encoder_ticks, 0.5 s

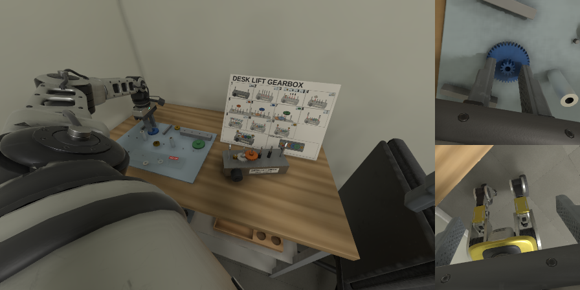R joints 110 34 -71 118 -60 107 -88, 300 -99 324, 0 0 -100, 0 -100 0, 110. L joints 52 87 -72 49 -78 74 -96, 284 710 39, 0 0 -100, -83 -56 0, 29. Torso joints 439. Base. Head 45 43. Camera 99 59 467, 52 52 -68, 71 -71 0
3303,2434,1238,3389,1368,3266,1041,110,2644,3034,1224,2605,1162,2887,960,29,439,0,0,2048,2561,2536

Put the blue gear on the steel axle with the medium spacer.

3303,2434,1238,3388,1368,3266,1041,110,2635,3024,1219,2598,1163,2874,961,0,439,0,0,2048,2559,2537
